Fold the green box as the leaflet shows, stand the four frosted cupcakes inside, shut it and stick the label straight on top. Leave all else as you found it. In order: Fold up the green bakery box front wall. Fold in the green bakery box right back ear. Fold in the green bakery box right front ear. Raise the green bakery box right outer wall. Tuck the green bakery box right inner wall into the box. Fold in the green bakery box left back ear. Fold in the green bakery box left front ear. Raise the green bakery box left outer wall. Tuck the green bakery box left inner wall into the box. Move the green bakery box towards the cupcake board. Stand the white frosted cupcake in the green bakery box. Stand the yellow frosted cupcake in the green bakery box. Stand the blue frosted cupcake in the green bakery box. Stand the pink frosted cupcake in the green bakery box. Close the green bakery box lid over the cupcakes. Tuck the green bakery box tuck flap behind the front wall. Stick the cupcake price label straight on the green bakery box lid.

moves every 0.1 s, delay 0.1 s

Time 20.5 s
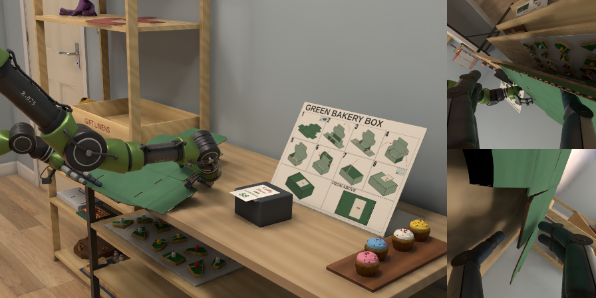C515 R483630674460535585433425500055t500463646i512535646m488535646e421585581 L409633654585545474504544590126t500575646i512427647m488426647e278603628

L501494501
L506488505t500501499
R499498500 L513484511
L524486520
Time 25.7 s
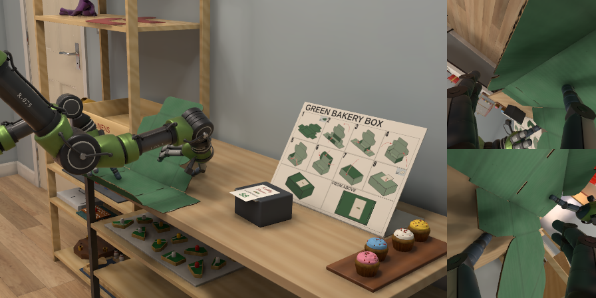C515 R473624666446560559418446479100t500441645i512558647m488558647e418587581 L417630666536578448536540584126t500577645i512426646m488426647e315604643

R485499480 L496509502505524520500t500510495
R486491482 L496510500508522518500
R485488484 L496512498512521517500
R480486485 L496514497515521515500t500509495
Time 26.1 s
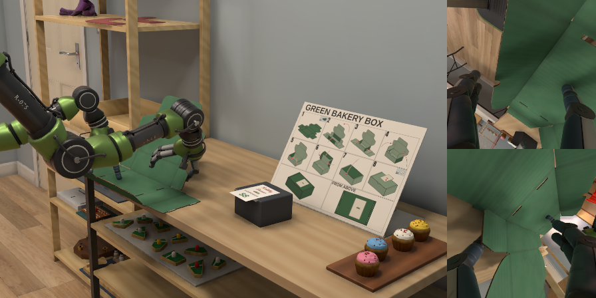C515 R467624659448572546415451481100t500441645i512558647m488558647e413589581 L415631667507588453548539579126t500578645i512426646m488426647e327601647

R476486487 L495514496515519513500t500507496
R472487491 L495513497510514509500t500504497
R470489495 L495512497504508506500t500502499
R470490501 L496511497t500499500
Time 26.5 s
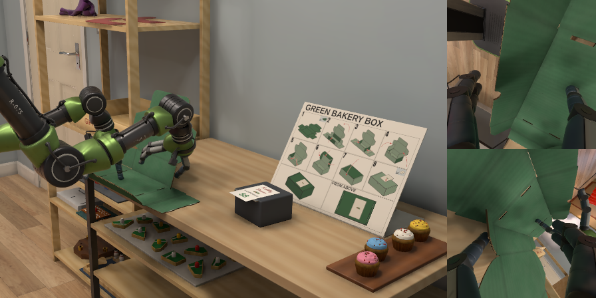C515 R460620655448572546415451481101t500439645i512558647m488558647e408594577 L414633667490595470558530576126t500583642i512426646m488426647e331600645

R471493506t500502501 L497512497t500497501
R473496512t500503501 L497513497t500495502
R476498517 L497513497t500494504
R479500521 Lt500492505
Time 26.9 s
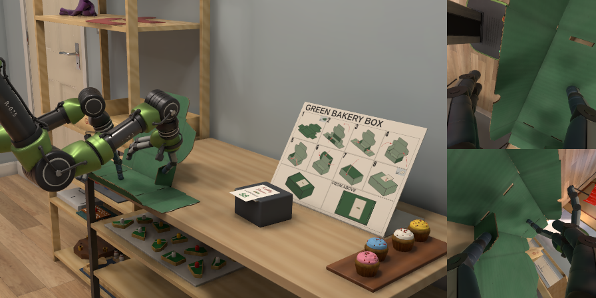C515 R451618657448572546415451481101t500440646i512558647m488558647e403596576 L414634667490596473559527576126t500583641i512426646m488426647e330600644

R483502522 Lt500491505
R489502517t500502500 Lt500489505
R494502510 L497512497t500488506
Lt500487506
